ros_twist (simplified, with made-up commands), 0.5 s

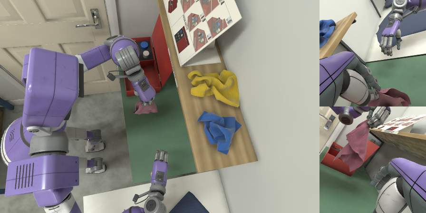R 464 -176 182, 16 47 -87, 28 82 50, 62, tips 15 8 125, 21 85 125, 4 85 125, -12 86 121. L 421 66 332, 0 0 -100, -59 81 0, 0, tips 15 -42 124, 23 -53 125, 6 -51 126, -13 -47 122. Base. Camera 364 -247 1113, 15 34 -93, 98 -15 11

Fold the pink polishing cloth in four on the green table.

right_twist: {linear: {x: -0.020, y: 0.052, z: 0.017}, angular: {x: -0.06, y: -0.22, z: 0.04}}
right_gripper: {position: 0.055}
right_thumb: {thumb_x: 0.000, thumb_y: 0.009, thumb_z: 0.000}
right_index: {index_x: 0.000, index_y: -0.008, index_z: 0.000}
right_middle: {middle_x: 0.000, middle_y: -0.004, middle_z: 0.000}
right_ring: {ring_x: 0.000, ring_y: -0.004, ring_z: 0.000}
left_twist: {linear: {x: 0.020, y: 0.015, z: -0.009}, angular: {x: -0.02, y: -0.01, z: 0.02}}
left_gripper: {position: 0.000}
left_thumb: {thumb_x: 0.000, thumb_y: 0.000, thumb_z: 0.000}
left_index: {index_x: 0.000, index_y: 0.000, index_z: 0.000}
left_middle: {middle_x: 0.000, middle_y: 0.000, middle_z: 0.000}
left_ring: {ring_x: 0.000, ring_y: 0.000, ring_z: 0.000}
cmd_vel: {linear: {x: 0.000, y: 0.000}, angular: {z: 0.000}}
